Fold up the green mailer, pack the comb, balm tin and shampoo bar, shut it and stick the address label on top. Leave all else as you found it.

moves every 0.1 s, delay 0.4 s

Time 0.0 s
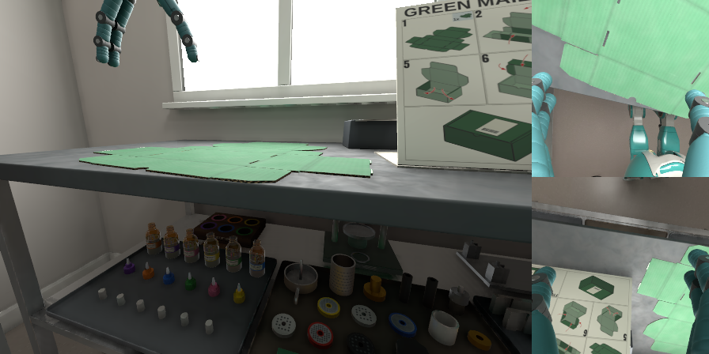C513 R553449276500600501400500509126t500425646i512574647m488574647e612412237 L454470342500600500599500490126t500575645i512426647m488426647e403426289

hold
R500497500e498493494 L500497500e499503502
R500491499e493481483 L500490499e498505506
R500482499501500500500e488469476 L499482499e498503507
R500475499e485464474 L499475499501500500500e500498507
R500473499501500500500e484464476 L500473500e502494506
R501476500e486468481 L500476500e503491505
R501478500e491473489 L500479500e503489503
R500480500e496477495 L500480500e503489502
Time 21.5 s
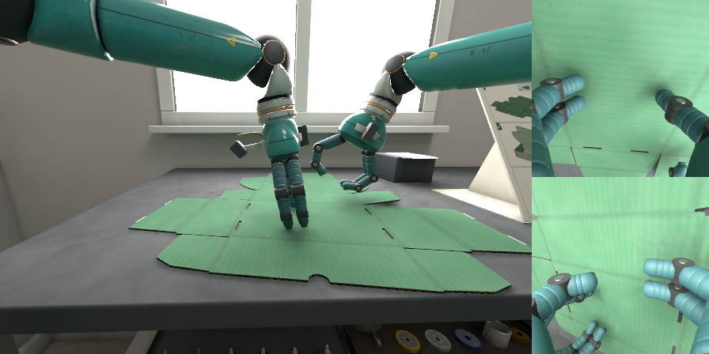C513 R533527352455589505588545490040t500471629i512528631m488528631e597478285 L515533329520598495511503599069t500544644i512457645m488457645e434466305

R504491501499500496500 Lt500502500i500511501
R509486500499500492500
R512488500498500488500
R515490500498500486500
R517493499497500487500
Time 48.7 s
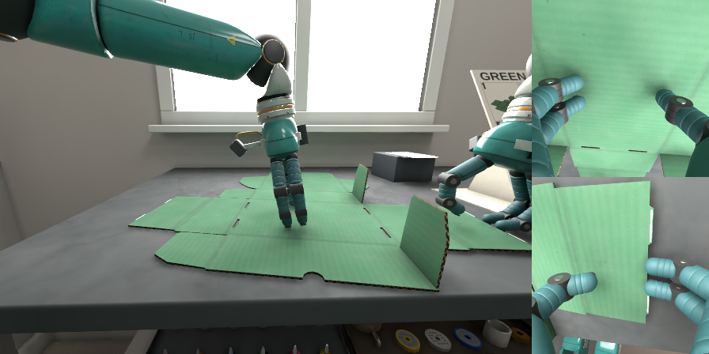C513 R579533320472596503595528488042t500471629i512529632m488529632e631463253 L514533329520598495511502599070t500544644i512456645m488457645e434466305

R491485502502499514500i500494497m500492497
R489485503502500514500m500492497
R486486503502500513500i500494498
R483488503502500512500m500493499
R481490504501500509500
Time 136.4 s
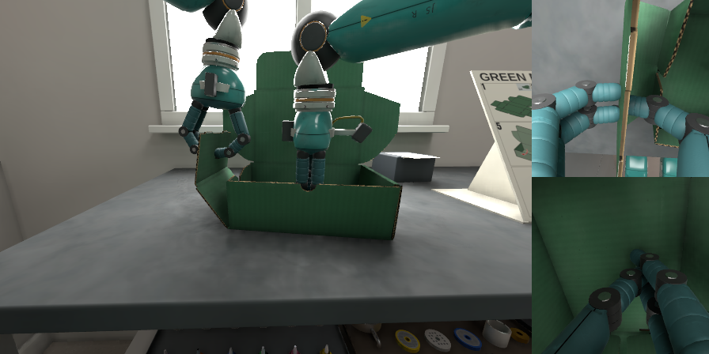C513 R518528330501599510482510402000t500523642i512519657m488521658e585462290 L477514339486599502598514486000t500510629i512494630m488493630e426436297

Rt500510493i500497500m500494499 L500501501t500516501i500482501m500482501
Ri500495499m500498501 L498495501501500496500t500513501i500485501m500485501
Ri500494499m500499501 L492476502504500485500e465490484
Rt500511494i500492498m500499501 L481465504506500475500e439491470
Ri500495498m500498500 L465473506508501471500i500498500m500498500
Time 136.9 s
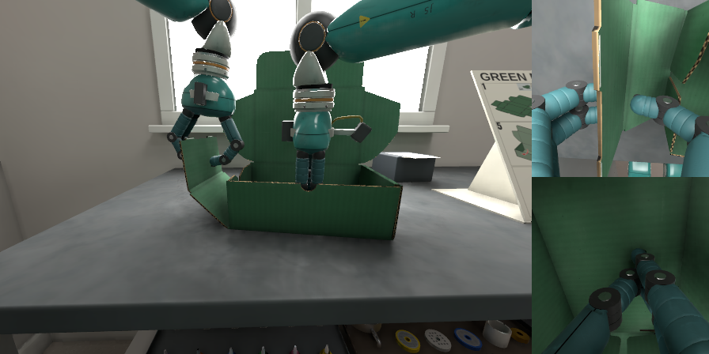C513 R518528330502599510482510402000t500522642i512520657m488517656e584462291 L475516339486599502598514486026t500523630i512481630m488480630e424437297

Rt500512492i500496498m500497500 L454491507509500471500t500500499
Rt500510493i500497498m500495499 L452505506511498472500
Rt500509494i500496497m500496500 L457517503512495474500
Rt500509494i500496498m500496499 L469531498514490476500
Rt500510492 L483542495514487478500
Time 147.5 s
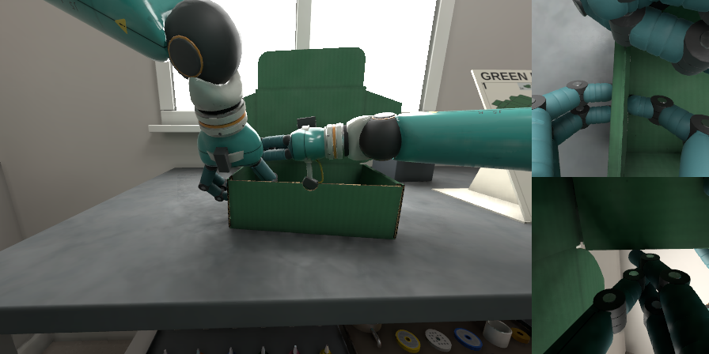C513 R492508347405510530469499405000t500524642i512517655m488522658e601500276 L492529333508584554599500485009t500513629i512487629m488487629e421446299

R500513500t500508494i500494499m500495498
R500515500i500491497
R500516500t500507495i500490497m500496500
R500518499501500498500t500508494
R500520499t500509493i500491497m500496501
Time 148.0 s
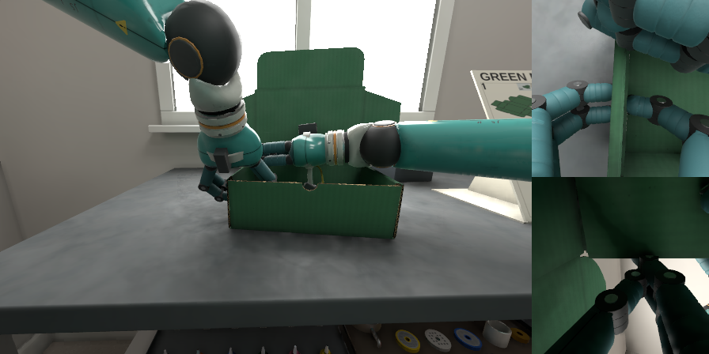C513 R492510348405509530469499405000t500525642i512519657m488516654e600502276 L492529334508584554599500485007t500512629i512488629m488488629e421446299

Ri500490497
R499521500i500490497
Rt500509494i500489498
R500521499t500509493i500489498m500492498
Ri500488498m500495498
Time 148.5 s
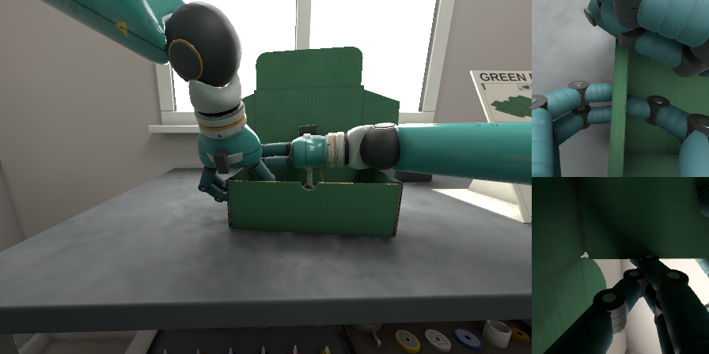C513 R492510348405509530470499405000t500524641i512516655m488518656e600503276 L492530334508584554599501485004t500510627i512488628m488488629e421446299

Rt500509493i500487499m500492497
Rt500510493i500486499m500496498
Rt500509494i500484498m500497499
Ri500482496m500497500
R500522501i500483496 L501502499500499503500
R500523501t500510493i500482496m500497501 L501502499500498506500
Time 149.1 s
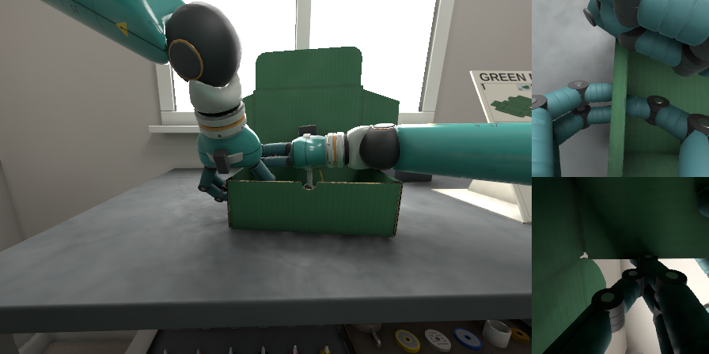C513 R492510348405508530470498405000t500524642i512517656m488516655e600503276 L492530334507584554599501485004t500510627i512488628m488488629e421446300

R500524501i500481496 L501503499500498507500t500485488i500513495m500510498
R500525501i500480492 L501503499500498508500
Ri500479491m500493499 L500503499501498508500
Ri500478491m500495499 L500504500501498508500
Ri500478491 Li500515493m500511495
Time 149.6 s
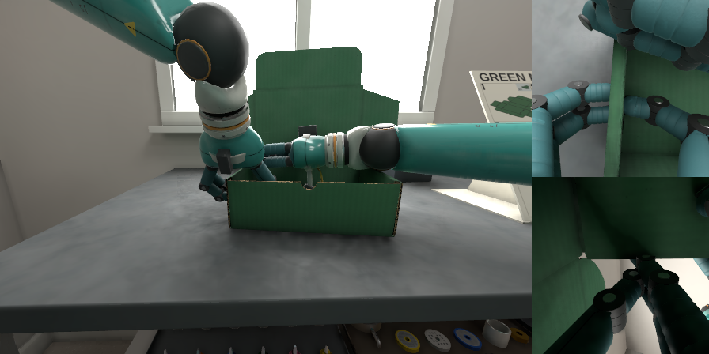C513 R492510348405508530470498405000t500523642i512517657m488517656e599504276 L491530334501583555599506488005t500510627i512488629m488488629e426445301

Ri500479492m500495498 L500504500499500502500
Ri500480492
Ri500482493m500494497
Ri500483493m500497499
Rm500497500
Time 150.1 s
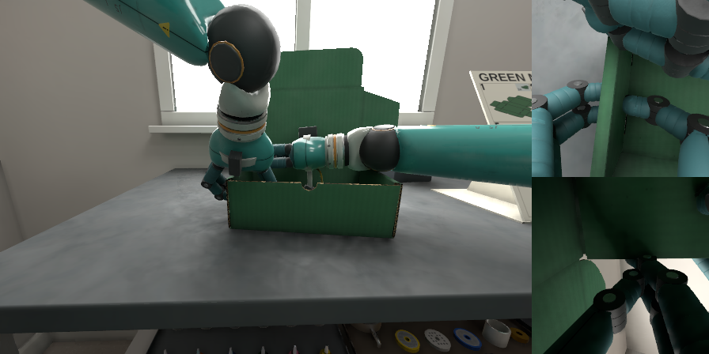C513 R492511348405508530470498405000t500523642i512512654m488517656e599504276 L491530334491582557598517491005t500510629i512487630m488488630e432445302

hold
hold
hold
Lt500491493i500509496m500506498
Ri500483493m500496499 Lt500499499i500501500m500501500
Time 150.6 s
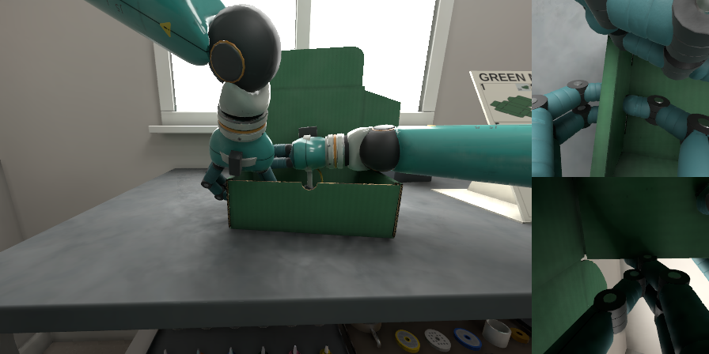C513 R492511348405508530470498405000t500524642i512512653m488517656e599504276 L491530334490582556598518491005t500510629i512487630m488488630e432445302

Rm500496498 Lt500501500i500499500m500499500
Lt500503500i500498500m500497500
Rm500496498 Lt500504500i500497500m500496500
Rm500496499 Lt500509500i500494499m500493499
Lt500516500i500484499m500485499
Rm500496500 Lt500514501m500488500
Rm500496501 Li500492500
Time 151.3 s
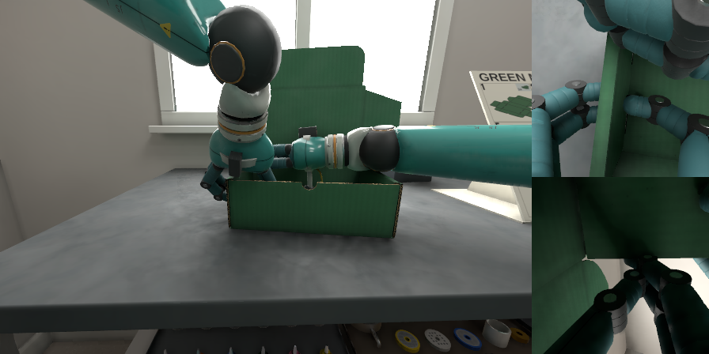C513 R492511348405508530470498405000t500524642i512511652m488517655e599504276 L491530334490582556598518491010t500512629i512485631m488486631e432445302

hold
hold
Rm500492498
Rm500493498
Rm500493497
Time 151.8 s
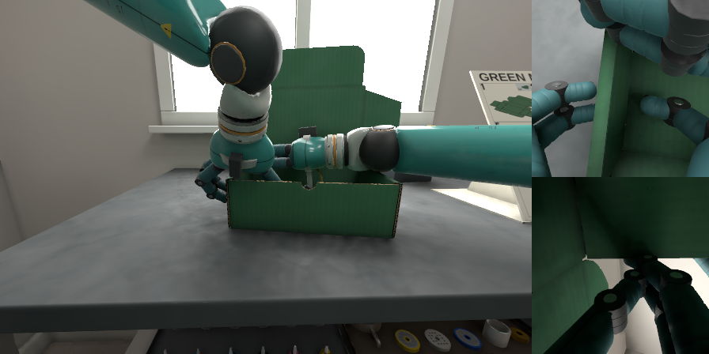C513 R492511348405508530470498405000t500524642i512511652m488518656e599504276 L491530333490582556598518491039t500528630i512471630m488473631e432445302

Rm500496498
hold
L498492498499501496500
L495472489498504487500
Rm500496500 L490459486496503479500e442478476
L486460492493498474500
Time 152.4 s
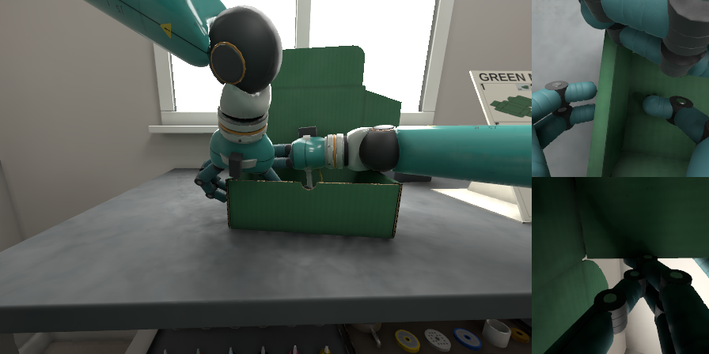C513 R492511348405508530470499405000t500524642i512511652m488517655e599504276 L491530333490582556598518491040t500529630i512472630m488472631e432445302

Rm500496501 L484469501489492473500
L482479509486487474500
R500519501 L481486515484485475500
R500510501m500493498 L481490517482483476500
R500501501i500484493m500494498 L481490518480483478500
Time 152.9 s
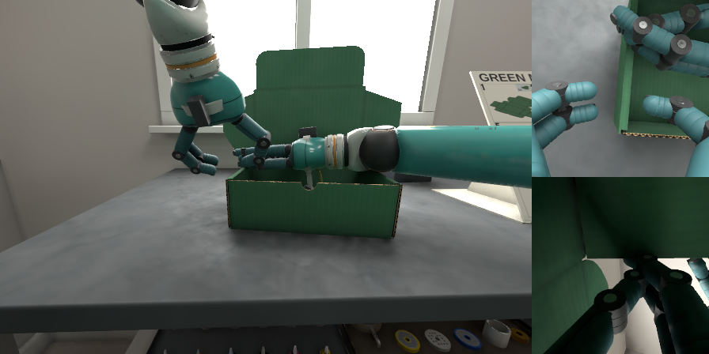C513 R492511348405508530470499405000t500524642i512511651m488517656e599504276 L487512328521585548598479494040t500529630i512472630m488472631e404439290

R500492501t500509494 L481490517479483479500e483505486
R502484501500500495500i500493497m500496498 L484493517480483481500t500505501i500494504m500493503
R507480499497499485500t500508494i500501499 L489499519480482485500t500509507i500490509m500490508
R514483497495500478500t500507495i500503499 L493504522480482488500t500509507i500491508m500492507
R519486494495500475500m500496498 L495504524480482489500m500495505
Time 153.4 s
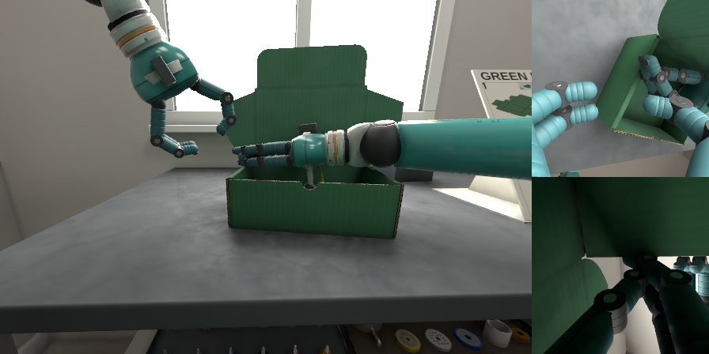C513 R492509347405511530470499405000t500524642i512509650m488517656e601501276 L477505335546584529576446536040t500529630i512472630m488472631e389443278

R521492491495498474500t500507494i500502500 L495504524480482490500
R522495490495497474500t500507494 L494503524480482491500
R521500489495498474500 L494502525479482492500
R518504489496498474500t500506495i500501500 L495501526478482492500
R515508489496498473500 L497500521483485493500t500501500
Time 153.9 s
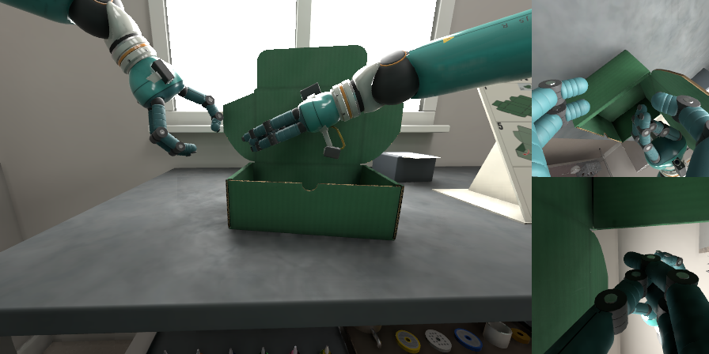C513 R499503344416548527472504404000t500526640i512512649m488518654e605462280 L473505347558580516543453577059t500538637i512462639m488462638e391448282

R514510490495498473500t500507495m500496498 L498501511492493497500
R513511491495499474500i500501501 L499501503498498500500
R512512491495499474500
R511515491495499474500t500506496
R510519491495499474500m500497500
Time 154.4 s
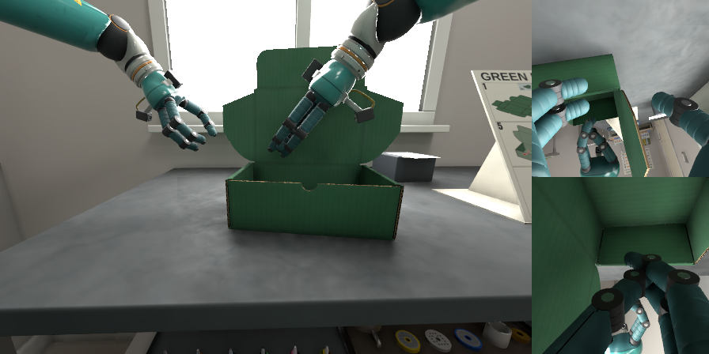C513 R510507338449584519479510403000t500526640i512512649m488517654e596439280 L471505358564576507515478596060t500539637i512462639m488462639e397452289

R509526492496499477500e462495509
R506537495497499484500m500496501e469505510
R504541497498500491500t500507495e480515511
R502534499500500496500m500496500
R500523499t500507495
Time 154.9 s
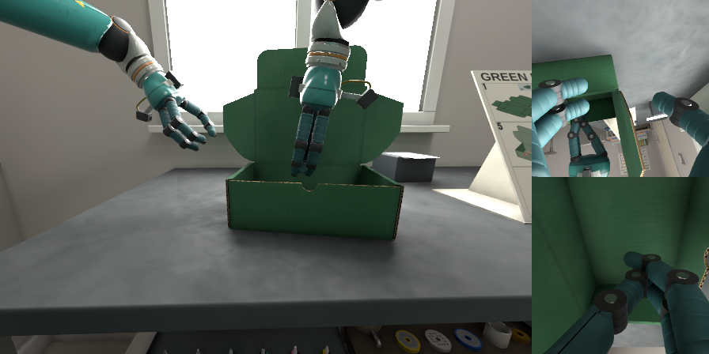C513 R518517334493599512485511402000t500527640i512512649m488517653e578432284 L471505358564577508515478596060t500539637i512462639m488462639e398452289

R499510499
Rt500506495m500496499
Rm500496499
Rm500495499
R500506500m500494499 L507500498
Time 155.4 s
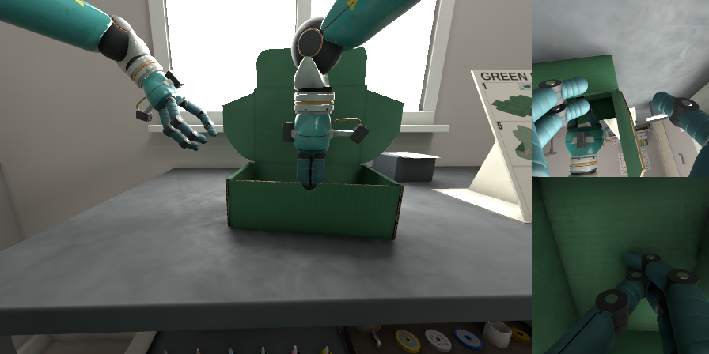C513 R519530333501599511486511402000t500526640i512511649m488516654e572437288 L471505358564577508515478596060t500539637i512462639m488462639e397452289

R500508501 L523500494e507494504
Rm500493498 L532501489e508492504
R500508501m500492498 L527501485
Rt500507495m500492498 L516501483501500500500
Rm500490497 L505502481503499500500
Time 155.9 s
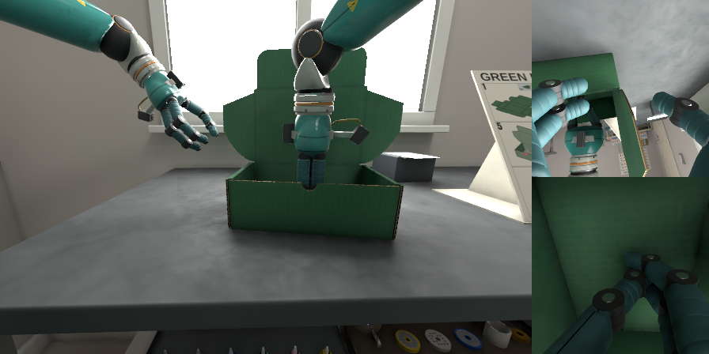C513 R519530333501599511486511401000t500526640i512511649m488516653e572437288 L475505357564577508515478596060t500539637i512462639m488462639e399451290

Ri500502500m500487497 L502503479507497502500
Rm500485496 L504505478513495505500t500499500
Rm500483495 L510506478516494507500t500498500
Rm500481494 L516504481515494510500t500497500
Rm500481494 L520502485513494514500
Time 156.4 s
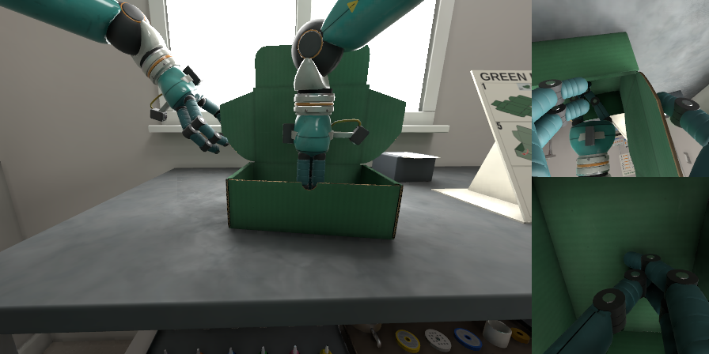C513 R519530333501599510487510401000t500526640i512512649m488514652e572437288 L483506347562577514513473595062t500541637i512462639m488462639e396447286

L523501490510495517500t500497500
Ri500502501 L525500495508495518500t500497500e547473515
L526499499505495519500
Ri500502502 L526499504503495518500
L524500510503496517500
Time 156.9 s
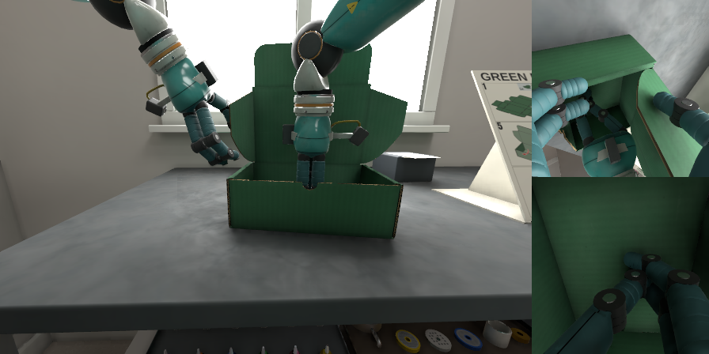C513 R519531333501599510487510401000t500526640i512512649m488512651e572437288 L490508338543581539512452587061t500540638i512462639m488462639e403432285

L522500514503497513500
Ri500502501m500485495 L519500517502498507500
Rm500485495 L514500519t500501500
L509500519t500502500
Rm500485495 L506500516
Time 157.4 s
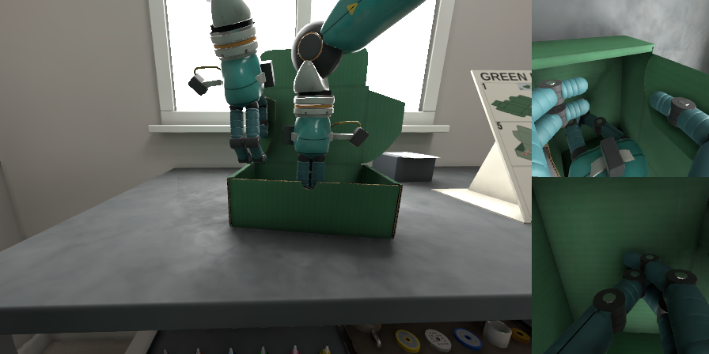C513 R519531333501599511486511402000t500525641i512511650m488510650e572437288 L502508341514587548519450585058t500537638i512462639m488462639e430424292

L503500510t500503500
L500501501t500503500
L497501491t500504500e497493496
Rt500509494i500503500 L493500484
Rt500508494 L489500481
